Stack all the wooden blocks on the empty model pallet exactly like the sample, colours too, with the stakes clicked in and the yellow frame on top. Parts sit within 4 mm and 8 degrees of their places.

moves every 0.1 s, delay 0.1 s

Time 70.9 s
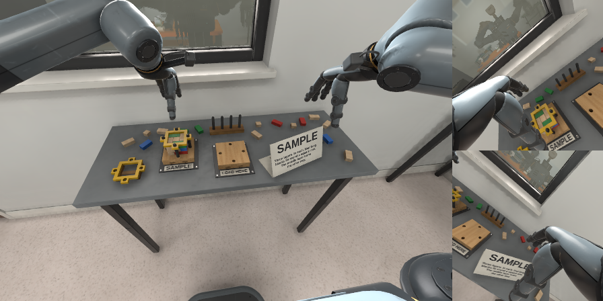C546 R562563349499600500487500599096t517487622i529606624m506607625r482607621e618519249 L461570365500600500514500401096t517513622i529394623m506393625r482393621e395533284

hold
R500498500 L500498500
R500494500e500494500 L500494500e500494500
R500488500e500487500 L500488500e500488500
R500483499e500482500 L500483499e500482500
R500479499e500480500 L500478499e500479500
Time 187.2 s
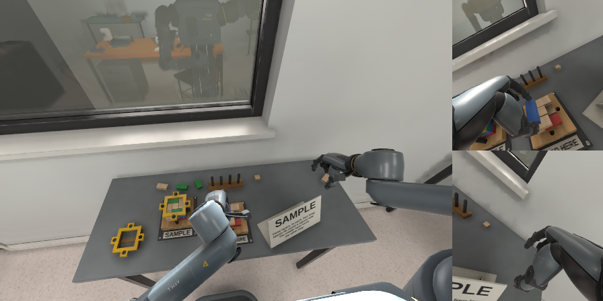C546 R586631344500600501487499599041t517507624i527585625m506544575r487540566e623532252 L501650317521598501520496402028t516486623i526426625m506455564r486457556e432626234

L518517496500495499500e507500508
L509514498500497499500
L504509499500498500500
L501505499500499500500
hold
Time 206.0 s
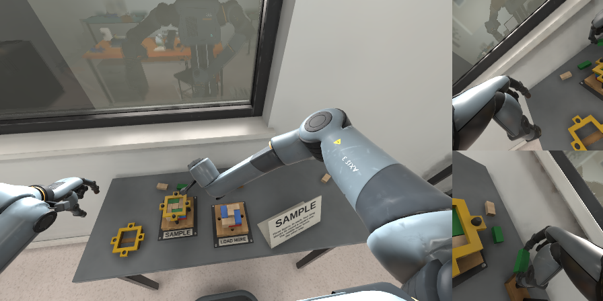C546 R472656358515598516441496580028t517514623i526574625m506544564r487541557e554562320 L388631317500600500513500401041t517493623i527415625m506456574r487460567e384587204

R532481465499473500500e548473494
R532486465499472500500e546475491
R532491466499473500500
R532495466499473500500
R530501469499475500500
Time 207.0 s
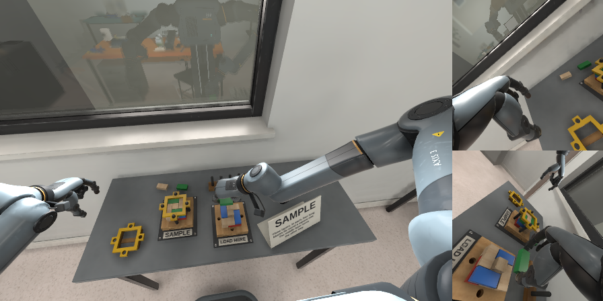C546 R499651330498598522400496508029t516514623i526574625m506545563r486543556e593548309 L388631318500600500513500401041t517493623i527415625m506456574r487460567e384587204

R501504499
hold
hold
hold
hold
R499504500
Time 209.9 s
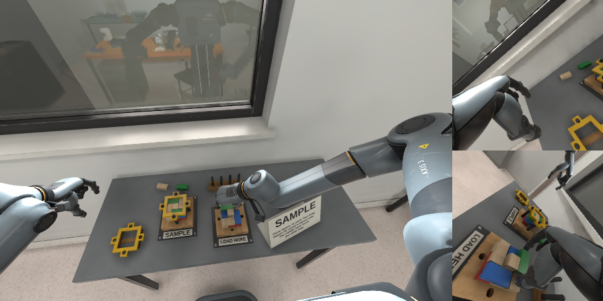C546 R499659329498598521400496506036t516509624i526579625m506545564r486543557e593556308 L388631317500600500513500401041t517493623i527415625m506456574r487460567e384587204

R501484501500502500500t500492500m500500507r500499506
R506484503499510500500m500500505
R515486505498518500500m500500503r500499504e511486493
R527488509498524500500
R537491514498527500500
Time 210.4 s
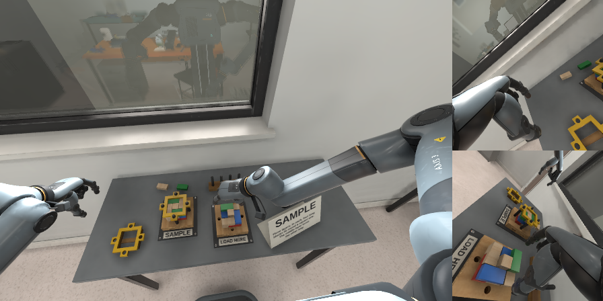C546 R502652330500598519402497520056t517497624i528595625m506543574r487541565e596550307 L388631317500600500513500401041t517493623i527415625m506456574r487460567e384587204

R545494516498528500500r500500501
R547496516498528500500
R548498517498527501500e522494476
R550500518499526501500e519493477
R550501519499526501500
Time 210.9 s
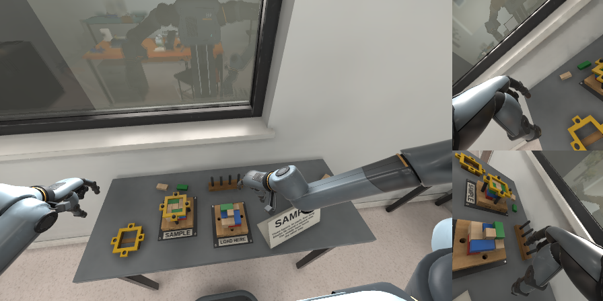C546 R526649339508599513425497566056t517497624i528595625m506544574r487541567e608547294 L388631318500600500513500401041t517493623i527415625m506456574r487460567e384588204

R550501518498526501500
R552502518499526501500
R552503518499525501500
R551504518499525501500e505497490
R551505519499525501500e503496494
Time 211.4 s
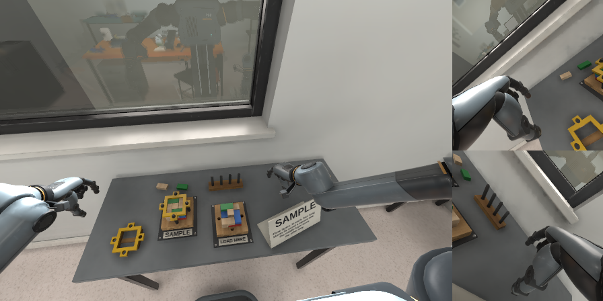C546 R554649349509599506465498594056t517497624i528595625m506544574r487541567e616544284 L388630318500600500513500401041t517493623i527415625m506456574r487460567e384587204

R551506519500525501500e503499495
R552506518500526502500e503501495
R552507517500526502500e500502500
R551508518500525501500
R549509518500525501500
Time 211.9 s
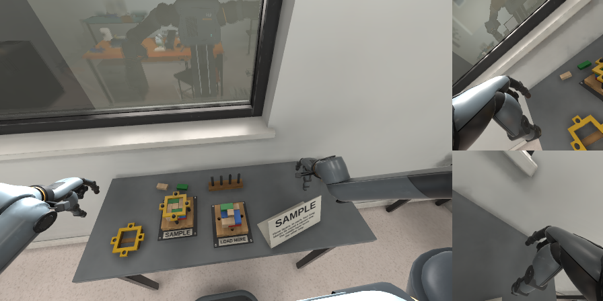C546 R582653359507600500513499599056t517497624i528595625m506544574r487541567e617544281 L388631318500600500513500401041t517493623i527415625m506456574r487460567e384587204

R549510517501526502500
R548512517501527502500
R546514516501527501500
R539515514501525501500e489513517
R532516511501523500500e488513518
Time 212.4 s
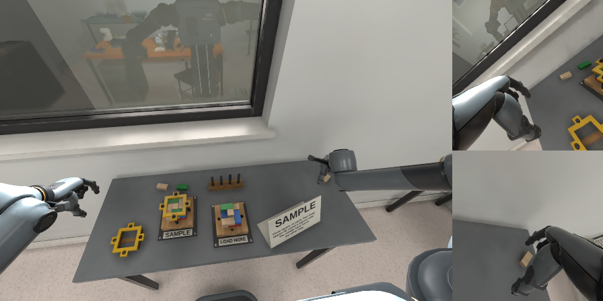C546 R608660368502600499559500581056t517497624i528595625m506544574r487541567e615549285 L388631318500600500513500401041t517493623i527415625m506456574r487460567e384587204

R523515509501519500500
R514515505501514500500
R507511502501510500500
R503507501501506500500
hold
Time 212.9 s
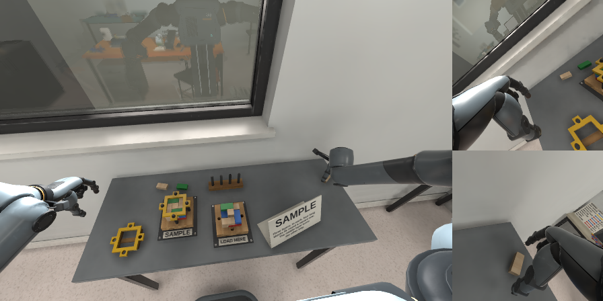C546 R620667372500600500582501557056t517497624i528595625m506544574r487541567e610555292 L388630317500600500513500401041t517493623i527415625m506456574r487460567e384587204

hold
R499501500500500499500
hold
R500500500
hold
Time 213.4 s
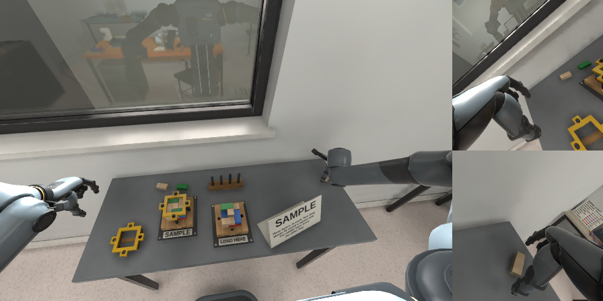C546 R620668372500600500583500556056t517497624i528595625m506544574r487541567e610557293 L388630318500600500513500401041t517493623i527415625m506456574r487460567e384587204

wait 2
R500504500t500505500i499496500
R501509500t500511500i499490500
R501511501t500511500i499489500
R501512501t500511500i499490500
R501510500t500511500i499490500
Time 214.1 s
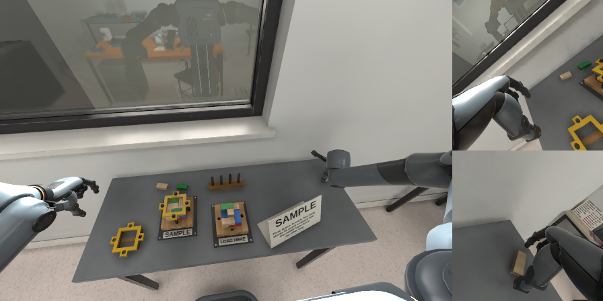C546 R620671373500600500583500555042t517506624i527586625m506544574r487541567e609559294 L388630318500600500513500401041t517493623i527415625m506456574r487460567e384587204

R501506500500501500500t500510500i499489500
R500503500t500499500i500499500
Rt501503499i500495499m500500499r500500499
Rt501509499i499491498m500500497r500500497
Rt501513498i499487497
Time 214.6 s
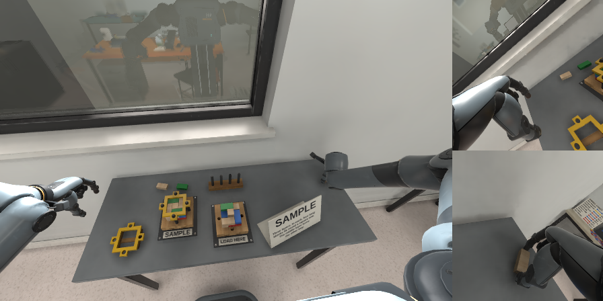C546 R620674373500600500584500555030t517514624i526577625m506544574r487541567e608561295 L388630318500600500513500401041t517493623i527415625m506456574r487460567e384587204

Ri499488498m500500497r500500497
Rt501514498i499487498m500500497r500500497
Rm500500497r500500497
Rm500500497r500500497
R500499500
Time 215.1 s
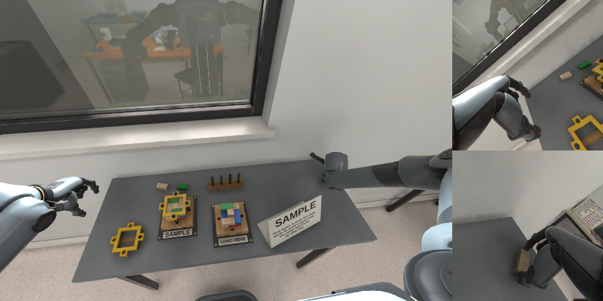C546 R620674373500600500584500555027t515516623i526575625m506544569r487541562e608561295 L388630318500600500513500401041t517493623i527415625m506456574r487460567e384587204

R500495500t503513499m500500497r500501497
R499489500500499500500
R496479498500497500500m500500497r500501498
R489472496500495501500e510475489
R475470490500491501500m500501498r500501499e512473487
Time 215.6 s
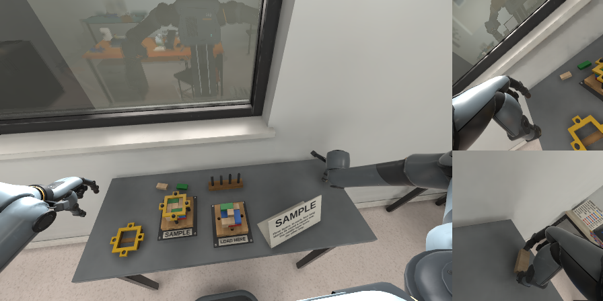C546 R620669372500600500582500557027t516516624i526575625m506544565r487542558e610558293 L388630317500600500513500401041t517493623i527415625m506456574r487460567e384587204

R462473484500488500500e510476486
R452477480500487500500
R448482479499488501500
R446485478499488501500
R446487478499488500500
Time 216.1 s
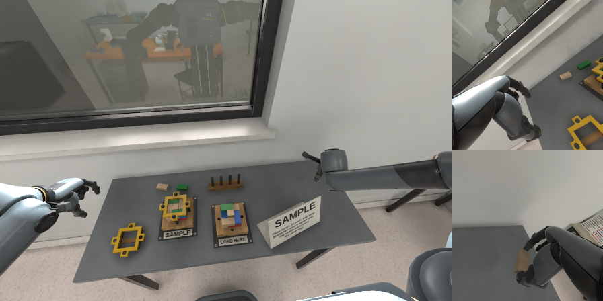C546 R599657364500600500569500572028t516516624i526576625m506545563r486543557e615547286 L388632318500600500513500401041t517493623i527415625m506456574r487460567e384588204

R446490478500489500500
R445492477500489501500e497499504
R445493477499489501500e494500509
R444493478499488500500e493502512
R446494478500488500500e490505515
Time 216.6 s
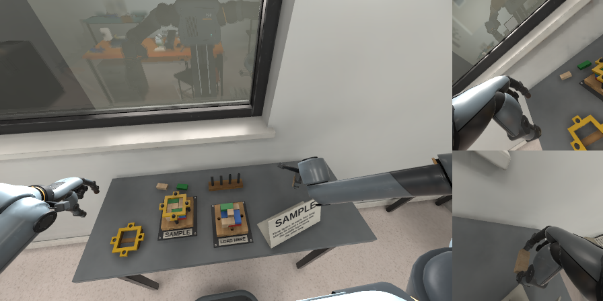C546 R569650351500600500552500585028t516516624i526576625m506545563r486543557e614545286 L388630318500600500513500401041t517493623i527415625m506456574r487460567e384587204

R445496477500489500500e489508518
R445497477499489500500e484510522
R446498477499488501500e482511523
R445499477500488501500e477514525
R447502478500488500500e474516525
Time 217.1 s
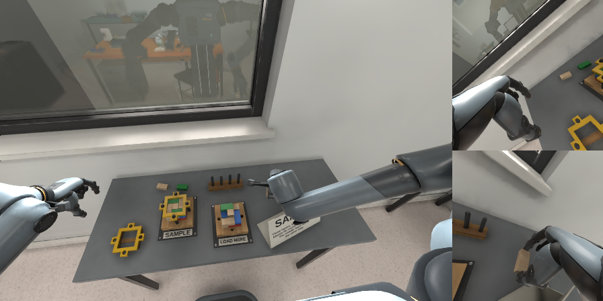C546 R540648338500600500532500595028t516516624i526576625m506545563r486543557e607551297 L388631317500600500513500401041t517493623i527415625m506456574r487460567e384588204

R451503480499488500500e473518522
R458504483499489500500t504513498e474514519
R467508486500490501500e477512515
R476508490500492501500
R486507493500494501500
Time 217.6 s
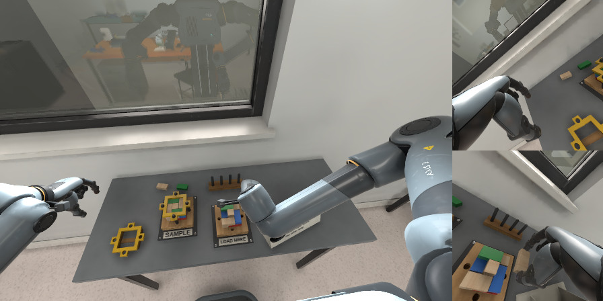C546 R515649328500600500512500599028t517516624i526576625m506545563r486543557e593558308 L388631318500600500513500401041t517493623i527415625m506456574r487460567e384587204

R495506497500496500500
R499504499
R499502500t501513498
hold
hold
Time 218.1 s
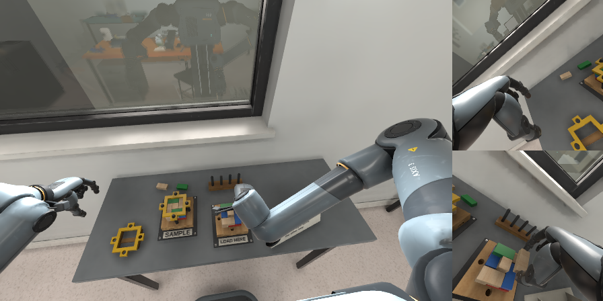C546 R511652326500600500505500600028t517516624i526576625m506545563r486543557e590560310 L388630318500600500513500401041t517493623i527415625m506456574r487460567e384587204

hold
R501503500500498500500
R501507501
R500509501500499500500
R499509500
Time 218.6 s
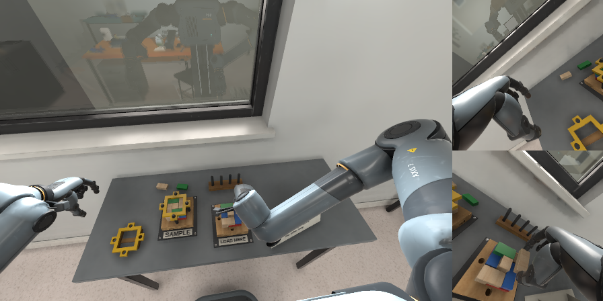C546 R511654327500600500504500600028t517516624i526576625m506545563r486543557e590561309 L388630318500600500513500401041t517493623i527415625m506456574r487460567e384587204

R498508500
R498506500
R499504500
R499503500
R500502500
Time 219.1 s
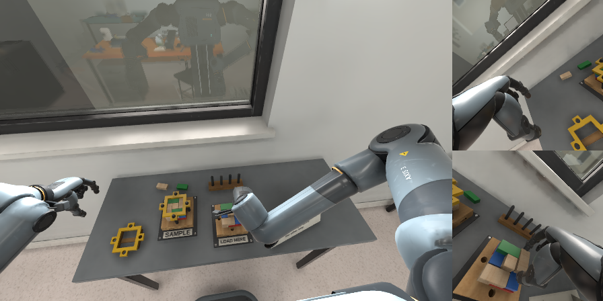C546 R510657327500600500503500600028t517516624i526576625m506545563r486543557e589564310 L388630318500600500513500401041t517493623i527415625m506456574r487460567e384587204

R500501500
R500501500
hold
hold
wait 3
R501501500t501506499i500494499 L501500500500502500500
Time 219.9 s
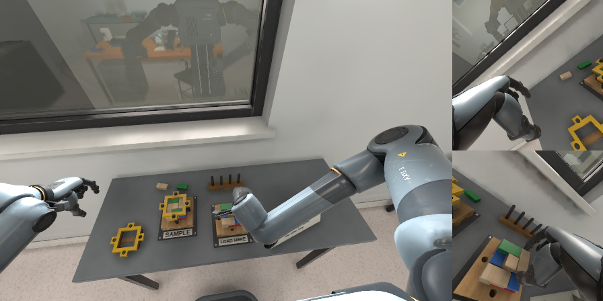C546 R510658327500600500503500600028t517516624i526576625m506545563r486543557e588565310 L388630318500600500513500401041t517493623i527415625m506456574r487460567e384587204

Rt500499500i500501500 L503500502500506500500
L508501506500511500500
Rt500499500i500502500 L515503511500516500500
Rt500498500i500502500 L524505518500521500500
Rt500497500i500503500 L532506524500525500500
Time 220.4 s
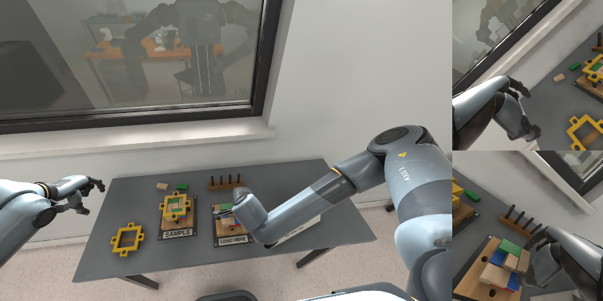C546 R510658327500600500503500600030t516514624i526578625m506545563r486543557e589565310 L392631320500600500497500400041t517493623i527415625m506456574r487460567e382585207

R500499500t501493500i501507500m500499505r500499504 L536508528501527500500
R500496500m500498507r500499505 L539510529501528500500
R500490500t500496500m500499507r500499505 L539511530500527500500
R500484501i500501500m500500506r500499505e503489500 L540512530500526500500
R503476507500499500500m500501504r500499505e507480499 L541514530501526499500
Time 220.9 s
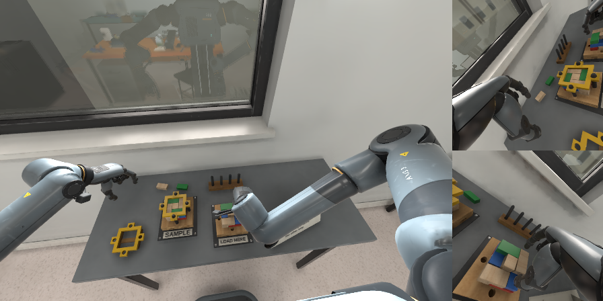C546 R510656327500600500503500600040t517508624i527585625m506543570r487541562e589564309 L411636335499600499449499414041t517493623i527415625m506456574r487460567e379586228

R509470516m500501503e514473495 L541517530501526499500
R518470526500498500500e522468488 L539519529500526500500
R527471535m500500501 L538521528500526500500
R534474539500498500500 L537525527501525500500
R538477538500497501500 L533529524501524500500
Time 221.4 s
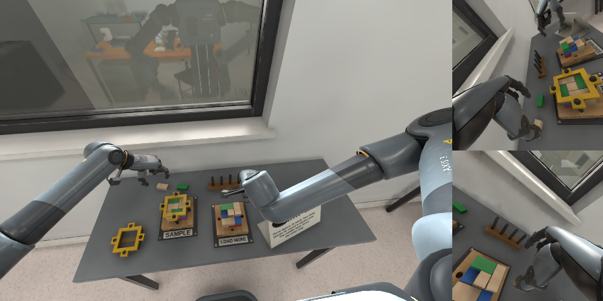C546 R518642338500600500501500600041t517507624i527585625m506544574r487540566e598550305 L432647351500600499414500448041t517493623i527415625m506456574r487460567e389593256

R542479535500497501500 L527532520501522500500
R546482530500498500500e521479472 L520531516501519501500
R550483524500498500500 L514529510501515501500
R552485517500497500500 L507524506501510500500
R556488508500497500500 L503518502501506500500
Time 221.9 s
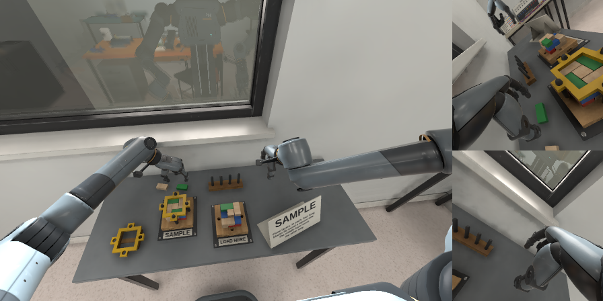C546 R541631355500600500496500600041t517507624i527585625m506544575r487540566e611538289 L445663361500600500401500484041t517493623i527415625m506456574r487460567e406596276

R557490500501497500500 L501510500500503500500
R557493490501497500500 L500505500
R553497482500498500500
R546500478500498500500
R537503477500498500500
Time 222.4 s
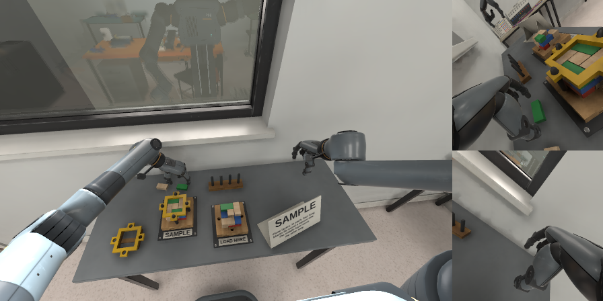C546 R572627354500600500490500600041t517507624i527585625m506544575r487540566e621533265 L446669362500600500400500490041t517493623i527415625m506456574r487460567e410596280

R527506479500498500500
R519508482
R511508488499499500500
R505507494
R502504499
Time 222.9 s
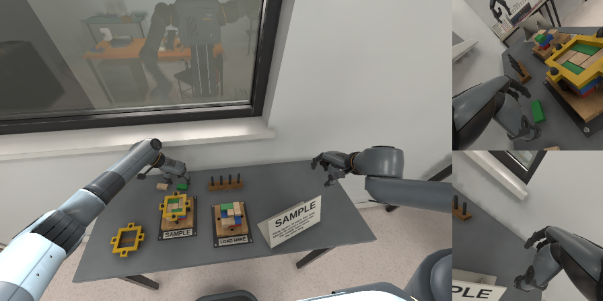C546 R586630344500600500487500599041t517507624i527585625m506544575r487540566e623531252 L446669362500600500400500490041t517493623i527415625m506456574r487460567e410596280

R501502500
hold
hold
hold
L501498499
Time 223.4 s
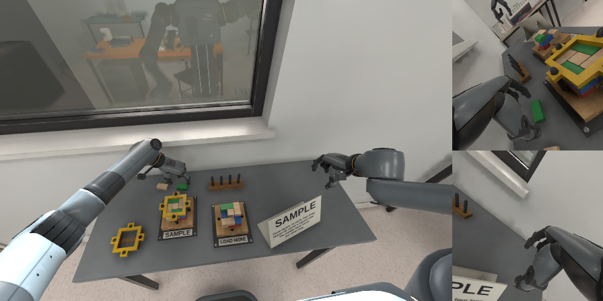C546 R587631344499600500487500599041t517507624i527585625m506544575r487540566e623532252 L446669362500600500400500490041t517493623i527415625m506456574r487460567e410596279

L502497498
L502500498
L501502499
L501502499
L500501500
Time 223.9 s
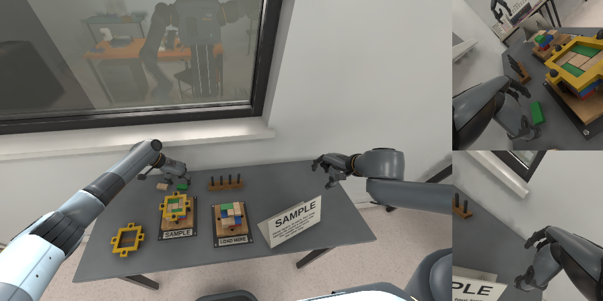C546 R586631344499600500487500599041t517507624i527585625m506544575r487540566e623532252 L447669361500600500401500490041t517493623i527415625m506456574r487460567e410597279

L500501500
hold
hold
L500498500501501500500
L500497501
hold
